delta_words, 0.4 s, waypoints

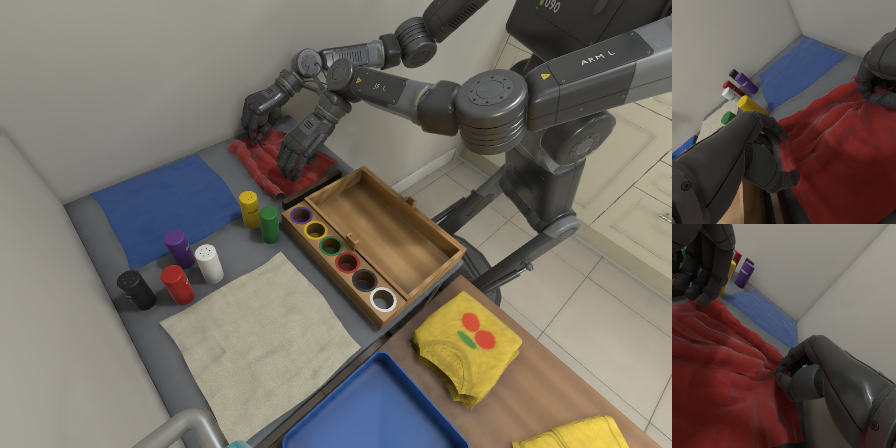R -156 582 736, -27 93 -24, -71 -36 -61, 0, tips 18 47 121, 21 60 126, 3 53 124, -13 50 122, -27 52 109. L -42 559 615, -4 100 3, 78 1 63, 50, tips 15 -15 124, 21 -79 125, 4 -80 126, -13 -80 122, -27 -82 109. Base. Camera 608, 6 78 62, 100 -8 0

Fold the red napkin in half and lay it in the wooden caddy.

R right 2 away 2 tipnear 2 tipleft 3t502524487i499479491m501494496r500500500l500500500 L down 16 tipnear 1 open 2t500501500i500499500m500500500r500500500l500500500 B500500500
